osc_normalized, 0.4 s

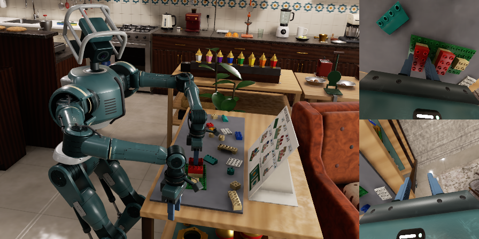R 523 -379 85, 0 0 -100, -5 -100 0, 43. L 493 27 59, 0 0 -100, 24 -97 0, 30. Base. Camera 790 -1253 811, -26 88 -39, 95 30 3

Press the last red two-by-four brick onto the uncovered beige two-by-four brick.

[0.002, 0.000, -0.001, 0.000, 0.000, 0.000, 0.21, 0.000, 0.000, -0.123, 0.000, 0.000, 0.000, 0.65, 0.000, 0.000, 0.000]
